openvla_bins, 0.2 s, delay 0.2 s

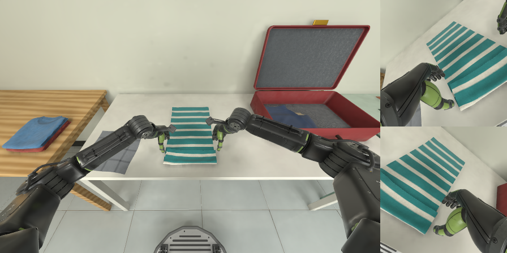R 133 82 672, -11 85 52, -8 -53 85, 65, tips 15 7 125, 21 87 125, 4 87 126, -13 87 122, -28 89 109. L -123 84 662, 10 77 63, -10 64 -76, 68, tips 15 -5 125, 21 -88 125, 4 -89 125, -13 -90 122, -28 -91 108. Base. Head 0 46. Camera 626, 0 -69 -72

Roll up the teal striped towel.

119 134 130 140 131 126 172 128 128 128 128 128 128 128 128 128 128 128 128 128 128 128 136 132 132 131 127 129 176 128 132 128 128 125 128 128 127 128 128 129 128 128 128 128 128 128 128 128 128
